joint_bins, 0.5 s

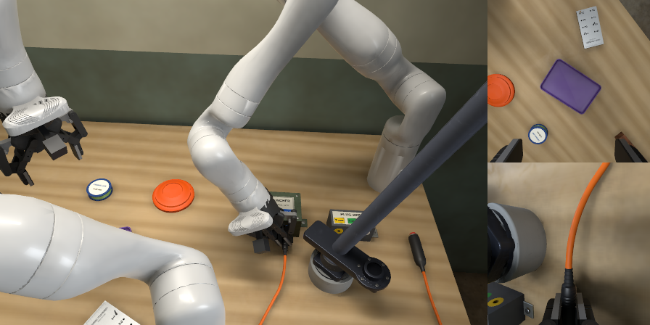R joints 64 48 -7 97 -10 62 67, 119 32 47, -37 -32 -87, 65 57 -50, 12. L joints 117 -39 82 102 38 86 139, 420 345 291, 0 0 -100, 0 100 0, 85. Camera -166 448 794, 49 -50 -71, -71 -71 1

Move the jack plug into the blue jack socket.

126 127 127 129 128 127 129 0 128 128 128 128 128 128 128 255
